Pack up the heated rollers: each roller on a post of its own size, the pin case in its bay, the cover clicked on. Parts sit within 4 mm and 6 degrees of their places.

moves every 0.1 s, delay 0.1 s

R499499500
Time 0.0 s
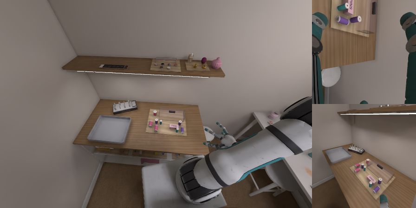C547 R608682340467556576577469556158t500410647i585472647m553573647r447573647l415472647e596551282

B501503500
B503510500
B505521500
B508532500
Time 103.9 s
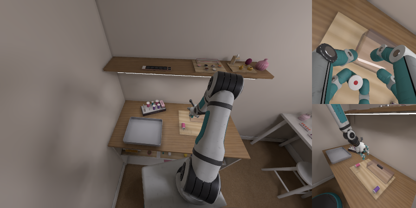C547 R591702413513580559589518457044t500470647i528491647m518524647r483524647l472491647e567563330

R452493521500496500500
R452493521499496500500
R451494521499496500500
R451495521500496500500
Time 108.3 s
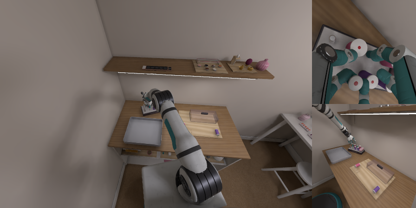C547 R485717455501583555598511481044t500470647i528491647m518524647r483524646l472491646e513601346

R501518500r500497499
R502515499
R502509499
R502504498l500503499
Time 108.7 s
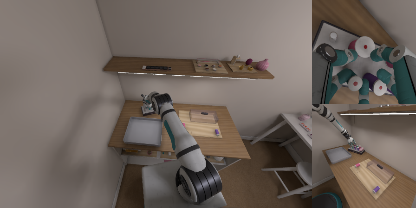C547 R485724455501583555598511481044t500470647i528491647m518524647r482524646l472491647e513607347

hold
hold
hold
Rr500498500
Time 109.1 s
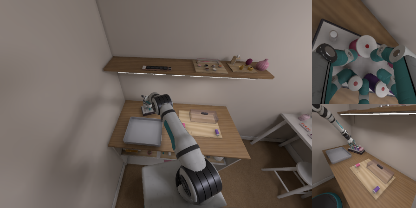C547 R485726455501583555598511481044t500470647i528491647m518524647r483524646l472491646e513608347

Rt500498500i502499500m501501500r499499500l498503500
R501498499t500495500i505498500m503504500r496503500l494501500
R501498500t500492500i508497500m505507500r493507500l489500500
R501498500t500492500i508497500m505507500r492509500l487499500
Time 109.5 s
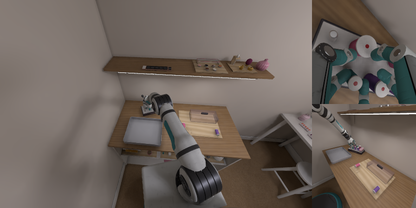C547 R485726455501583555598511481045t500469647i529490647m518525647r482524646l471490646e513608347

R501497501l489499500
Ri503499500r499503500l497498500
R501497501l502498500
hold
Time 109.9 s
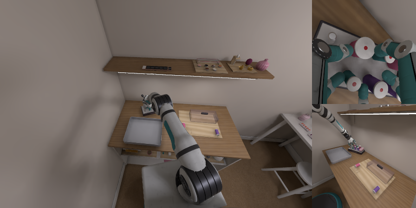C547 R485726456501583555598511481065t500460647i538487647m523532647r475533647l458489646e513609347

R501498500
R501497500r501500500
R501495500
R501492499
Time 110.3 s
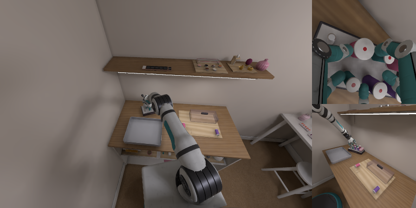C547 R485725456501583555598511481065t500460647i538487647m523532647r476533646l461488646e513609347

R501490498
R501487499
R502484499t500498500i502500500m501502500r499501500l499499500
R507480497501500500500t500495500i505499500m503504500r497504500l495498500
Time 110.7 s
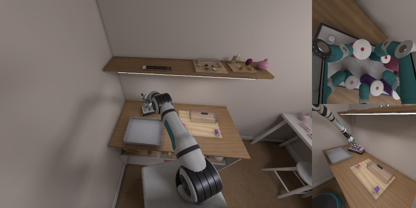C547 R485721457501583555598511481064t500460647i538487647m523532647r476533646l461488646e513606347

R514477496t500495500m503504500
R527477493502500500500
R538480490503501500500
R541484489503501500500
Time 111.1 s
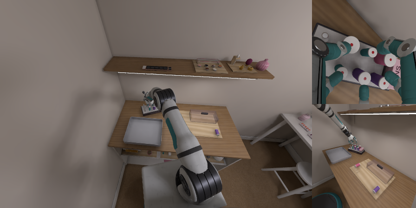C547 R489714456501582557598511481073t500455647i542486647m526536647r474536647l457486646e516595345

R540488489503501500500
R538492489503501500500
R535494489502501499500
R534495490502501499500
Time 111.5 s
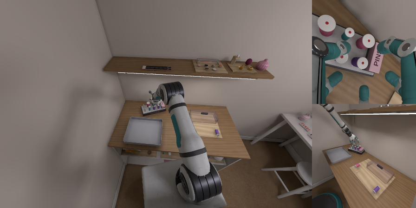C547 R508707451502579561597512481075t500455647i543486647m526537647r473537647l457486646e524584344

R533495490502501500500
R532497489502501500500
R533497489502501500500
R534498489502501500500
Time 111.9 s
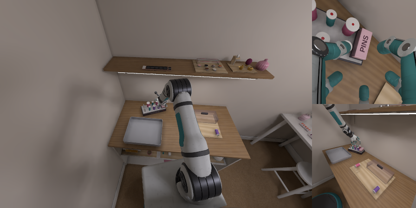C547 R522705448503577563597512480075t500455647i543486647m526537647r473537647l457486646e531579343

R537497488502502499500
R540498487502502499500
R530498490
R513499495
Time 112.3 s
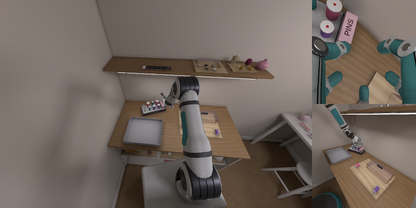C547 R537705443506576565597512478075t500455647i543486647m526537647r473537647l457486646e538575341

hold
hold
hold
hold
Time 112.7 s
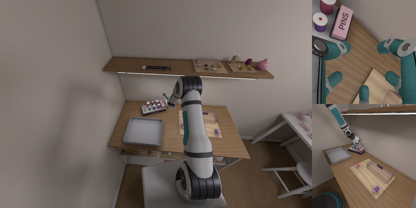C547 R540705442506575565597512478075t500455647i543486647m526537647r473537647l457486646e540574341

R522499492501501500500
R543499486502501500500
R552500482502501500500
R551500482502501499500
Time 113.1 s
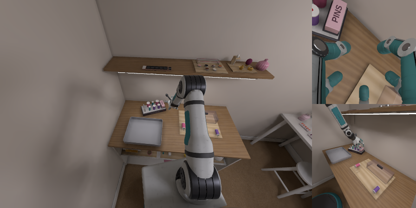C547 R549705439506575566597512477075t500455647i543486647m526537647r473537647l457486646e545573340

R550501482501502499500
R550502482501502500500
R549502482
R549503481500502499500
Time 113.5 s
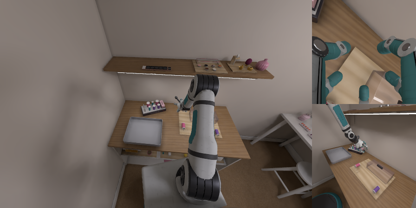C547 R570705432508573568596512475075t500455647i543486647m526537647r473537647l457486646e557572338

R549503481500502499500
R548504481
R548505480500502500500
R548505480
